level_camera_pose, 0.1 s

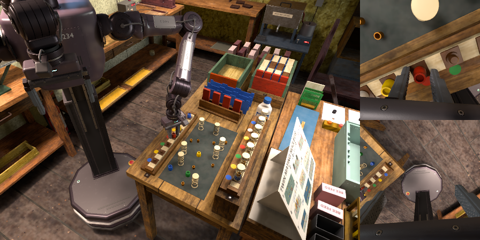R -286 369 464, 0 100 0, -90 0 -43, 110. L -18 815 784, 0 100 0, -85 0 -52, 32. Base. Camera 864, 1 68 74, 100 -2 0
R429592366500600500410500457110 L496704446500600500415500448032 B500500500

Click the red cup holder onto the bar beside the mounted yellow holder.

R428592366 L495704446500600500415500448032
